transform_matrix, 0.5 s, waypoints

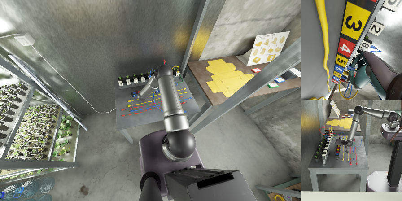R 630 -73 55, 8 -95 -32, 99 9 -4, 1, tips 18 36 106, 18 57 108, 6 46 62, -10 44 55, -23 42 50. Base. Head -12 58. Camera 10 139 855, 52 -11 -85, -21 -98 0
matrix: -0.063 0.995 0.079 0.630 0.312 0.095 -0.945 -0.073 -0.948 -0.035 -0.316 0.055; gripper: 0.001; thumb: 0.018 0.036 0.106; index: 0.018 0.057 0.108; middle: 0.006 0.046 0.062; ring: -0.010 0.044 0.055; little: -0.023 0.042 0.050
base: 0.000 0.000 0.000
head: -0.217 1.013

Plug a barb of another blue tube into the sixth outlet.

matrix: -0.015 0.995 0.096 0.626 0.343 0.095 -0.935 -0.074 -0.939 0.019 -0.342 0.049; gripper: 0.000; thumb: 0.022 0.062 0.088; index: 0.025 0.031 0.086; middle: 0.006 0.046 0.063; little: -0.022 0.042 0.050
